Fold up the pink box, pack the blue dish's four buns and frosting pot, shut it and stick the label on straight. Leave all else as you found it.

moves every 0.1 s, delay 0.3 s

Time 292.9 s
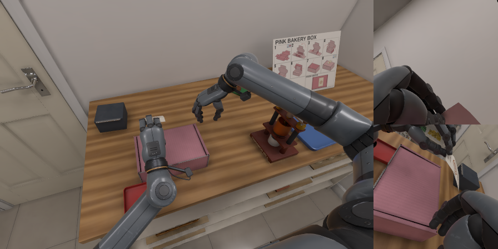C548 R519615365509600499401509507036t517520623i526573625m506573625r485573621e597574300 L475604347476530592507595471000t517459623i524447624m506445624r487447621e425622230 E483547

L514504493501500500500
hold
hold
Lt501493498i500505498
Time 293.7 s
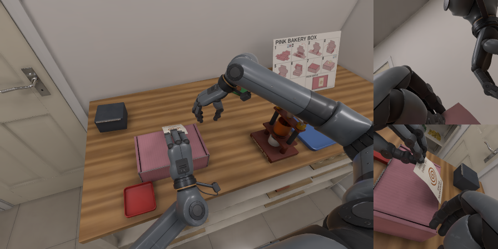C548 R519615365509600499401509507036t517520623i526573625m506573625r485573621e597574300 L491608339474525593506597476000t517459623i524447624m506445624r487447621e435624230 E483547

hold
hold
R479501495501496501500 L501505496500499499500
R458502489501493502500 L502510493499497497500
R449502486501491503500 L502512492498497497500
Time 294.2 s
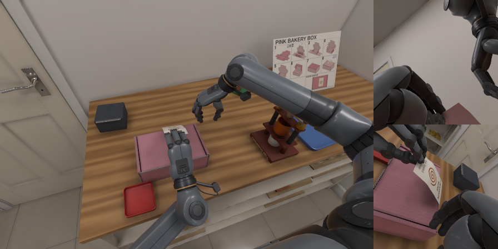C548 R519615365509600499401509507036t517520623i526573625m506573625r485573621e597574300 L491608339474525593506597476000t517459623i524447624m506445624r487447621e435624230 E483547

R449502486502491503500 L501512492498497497500
R451503486502491504500 L501511493497498497500
R455505486501492504500 L503510494495499498500
R470512489501495502500 L502510495494500498500
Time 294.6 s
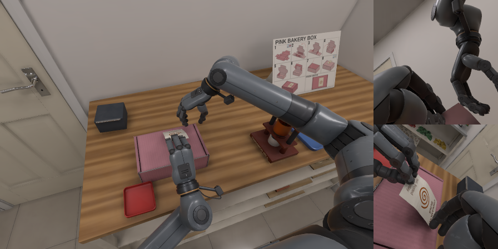C548 R502616361506600501400506497037t517520623i526573625m506573625r485573621e590577305 L492612336472527592510596475000t517459623i524447624m506445624r487447621e438624229 E483547

R486519491501498501500 L501510496493500498500
R496520495500499501500 L501510496493500498500
R500518497 L502508496493500498500
R501516499 L501505498
